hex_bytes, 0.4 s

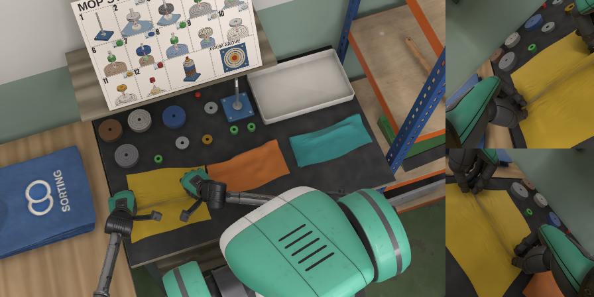R -157 1692 609, -2 100 3, -65 -3 76, 1, tips 15 36 126, 22 53 126, 4 52 127, -12 48 122, -28 57 109. L -340 1693 558, 1 100 2, 18 2 -98, 2, tips 15 -35 125, 21 -53 126, 4 -50 126, -13 -50 122, -28 -52 109. Base. Camera 1709, -4 91 41, 100 4 0

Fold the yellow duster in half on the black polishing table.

8007F07FD800800800FFF81F8E87907E97837C07FD7E37E280080080080B7B480A7FA80F7FB800800800FFF8017AC8098047ED8058008008008008008007FF814800800800800
